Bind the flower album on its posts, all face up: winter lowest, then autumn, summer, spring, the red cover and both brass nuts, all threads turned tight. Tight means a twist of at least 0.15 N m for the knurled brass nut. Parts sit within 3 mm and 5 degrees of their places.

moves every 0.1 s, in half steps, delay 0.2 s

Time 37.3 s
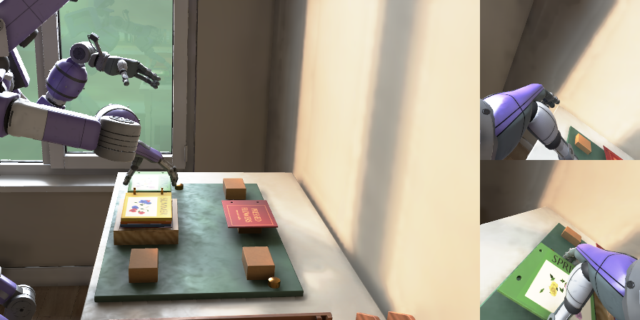C519 R439653623503600500599497513096t515477617i521615619m504616619r487616616e433598546 L423589681562545436428500430096t515512623i521394624m504394625r487393622e332630692

Rt500509503i500490504m500497500r500494504
R500498500t501522507i499483506m500494501
R498482501t501532508i499479506m500491502r500494502
R500458500m500493501r500493502
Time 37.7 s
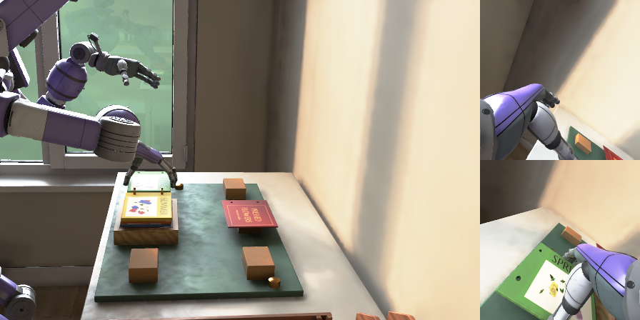C519 R440654623503600500599497513096t515478617i521613620m504613620r487612620e433599546 L423589681562545436428500430096t515512623i521394624m504394625r487393622e332630692

R502428495t500530507i500479506m500492502
R504412481t499527506i500480506r501495501
R505432451t498525506i500481506m501493502
R510462419t497522505i500483505m501494501r501496501
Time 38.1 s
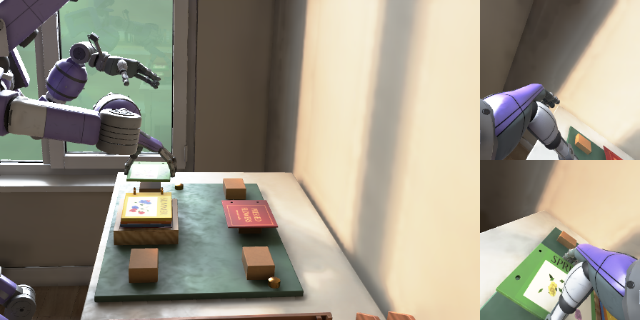C519 R440643622503600501599497513096t517480619i521612621m504611621r487611620e434594546 L423589681562545436428500430096t515512623i521394624m504394625r487393622e332630692

R513486399t497518504i500484505r500496501
R513498394t497515504i500485505m500495501r500497501
R513504394t496513504i499486505
R512506392t496512503
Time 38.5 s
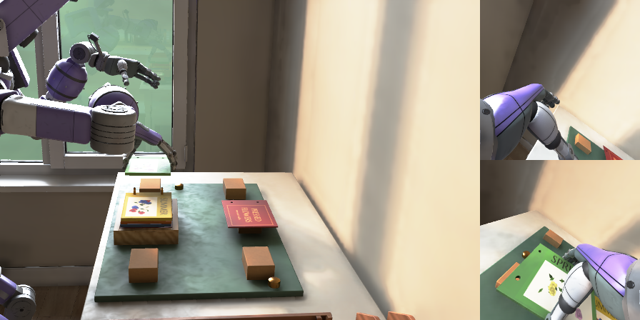C519 R442635604503600501599497513096t516481619i522613620m504612621r488612619e435588530 L424589681562545436428500430096t515512623i521394624m504394625r487393622e332630692

R512504397t497511503i499487504m500496501r500497501
R512504397t499511503i500488504
R513504399t499509503
R512504403
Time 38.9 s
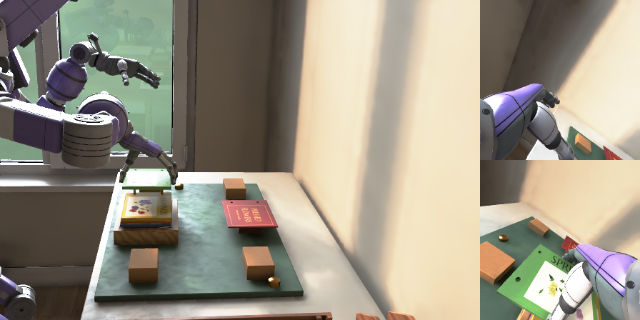C519 R445636581503600501599497513096t514480619i521613620m504612621r488612619e428588505 L423589681562545436428500430096t515512623i521394624m504394625r487393622e332630692

R510504421t499510503
R506502448
R503500475
hold
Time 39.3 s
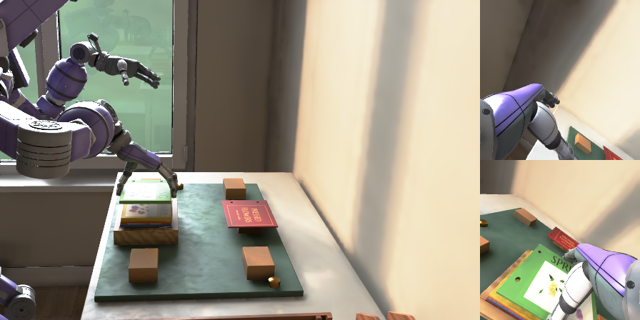C519 R447637563503600501599497513096t514480619i522613620m504612621r488612619e414586484 L423589681562545436428500430096t515512623i521394624m504394625r487393622e332630692

hold
hold
R500504511503500501500
R499508520504500500500
R499512524504500500500
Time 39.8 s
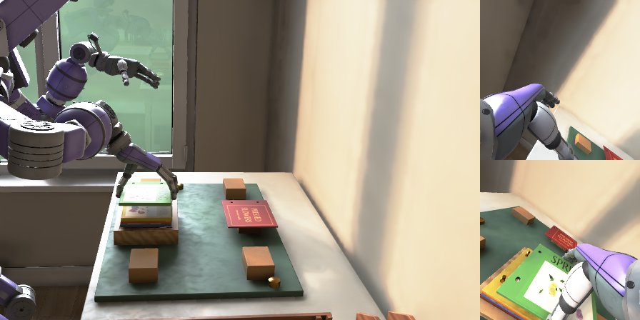C519 R447637561503600500599497513096t514480619i522613620m504612621r488612619e411586482 L423589681562545436428500430096t515512623i521394624m504394625r487393622e332630692

R498514522506500500500
R499510515
R499508509
R500508504
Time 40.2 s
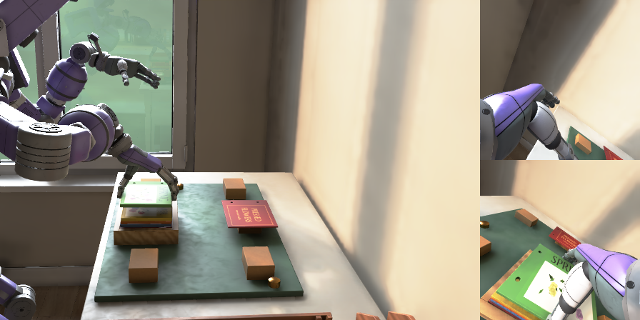C519 R447640565502600504599497513096t514480619i522613620m504612621r488612619e413588484 L424589681562545436428500430096t515512623i521394624m504394625r487393622e332630692

R500510500
R500514500t500510503i499488504r500498501
R500516500
R500510500
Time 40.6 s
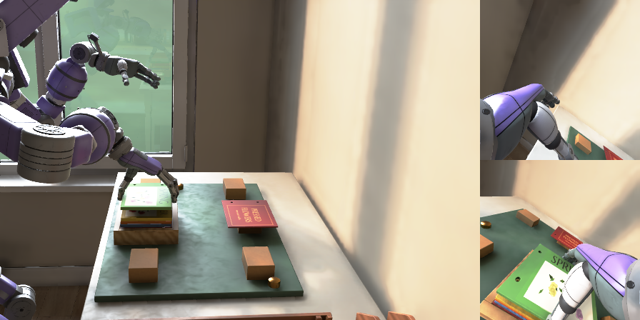C519 R447642566502600505599497513096t514480619i522613620m504612621r488612619e414589485 L423589681562545436428500430096t515512623i521394624m504394625r487393622e332630692

hold
hold
R500498500497500499500i499487504m500495501r500497501
R500496500496500500500
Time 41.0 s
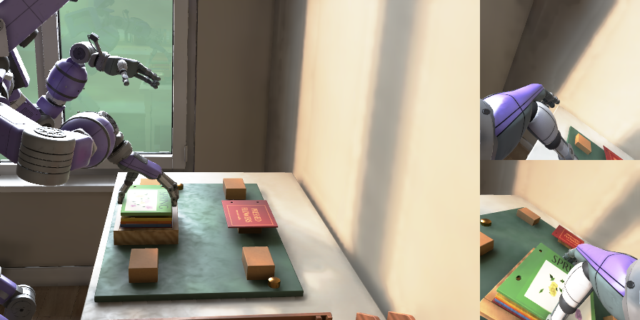C519 R447644566503600505599497513096t515480619i521613620m504612621r487612619e414590485 L423589681562545436428500430096t515512623i521394624m504394625r487393622e332630692

hold
R503500501t499511504i500487505m501495502
R501502502t499512504i500486505
hold
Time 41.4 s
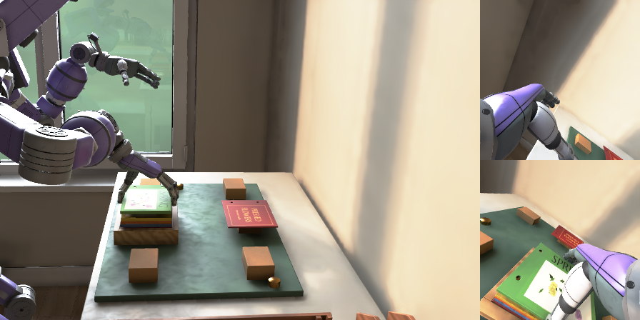C519 R447643566503600503599497513096t515480619i521613620m504612621r487612619e415590486 L423589681562545436428500430096t515512623i521394624m504394625r487393622e332630692

R498500501t499512503i500488504
R496500500t500510503i500489504m500497501
R497500499t500508503
R499500498t499507502i500489504
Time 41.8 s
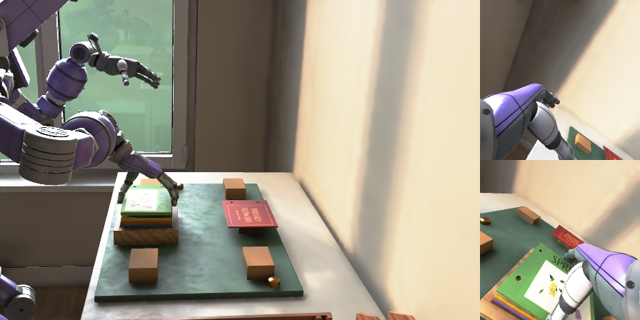C519 R447644566503600503599497513096t515479619i521613621m504612622r487612619e415590486 L424589681562545436428500430096t515512623i521394624m504394625r487393622e332630692

R502500499t499507502r501498500
Rt499506502i500490504m500497500
R502502499r500499500
R500506500t498505501
Rr500500499
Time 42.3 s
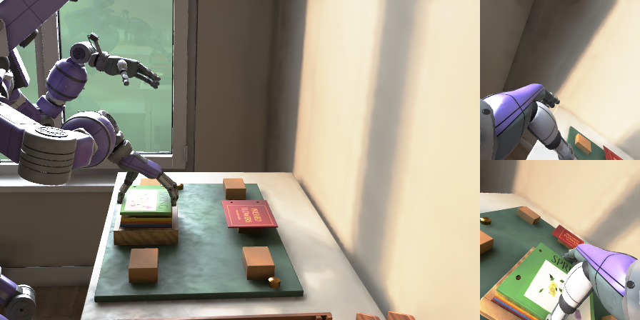C519 R447644566503600503599497513096t515480619i521613620m504612622r488612619e415590486 L423589681562545436428500430096t515512623i521394624m504394625r487393622e332630692

Rt498505501i499491503m500498500
Rt499505502i499490504
Rt500507503i499489504m500496501r500501500
R501500502i500491503m500497501
